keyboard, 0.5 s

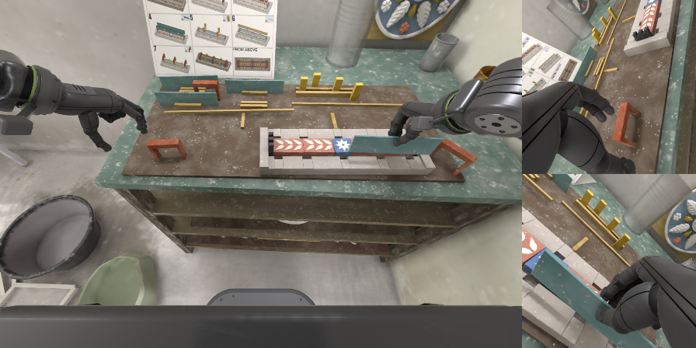R 284 338 313, 0 100 1, 0 -1 100, 0, tips 12 33 104, 19 45 105, 5 45 105, -8 34 48, -18 34 44. L -260 302 289, 0 100 0, -71 0 -71, 56, tips 13 -5 105, 20 -73 105, 5 -73 105, -8 -34 56, -18 -33 50. Base. Head 0 56. Camera 1183, 0 83 56, 100 0 0

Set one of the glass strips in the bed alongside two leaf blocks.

R> f7 w2 i2 q1
